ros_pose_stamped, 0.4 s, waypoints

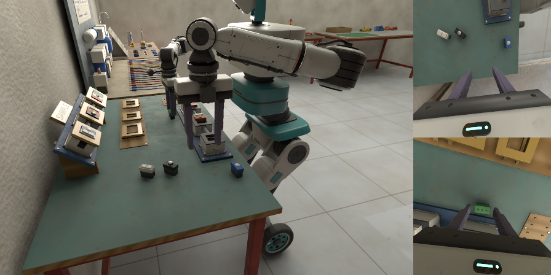R 407 -160 41, 0 0 -100, 5 -100 0, 68. L 428 421 187, 0 0 -100, -100 3 0, 62. Base. Camera 595 950 508, -27 -83 -49, -95 32 -1
right_pose: {position: {x: 0.4071, y: -0.1598, z: 0.0411}, orientation: {x: 1.000, y: 0.024, z: 0.001, w: 0.001}}
right_gripper: {position: 0.0677}
left_pose: {position: {x: 0.4277, y: 0.4207, z: 0.1872}, orientation: {x: 0.695, y: -0.719, z: 0.000, w: 0.001}}
left_gripper: {position: 0.0617}
base: {forward: 0.0000, left: 0.0000, turn_left: 0.000}

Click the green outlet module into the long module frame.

right_pose: {position: {x: 0.4071, y: -0.1598, z: 0.0409}, orientation: {x: 1.000, y: 0.024, z: 0.001, w: 0.000}}
right_gripper: {position: 0.0060}
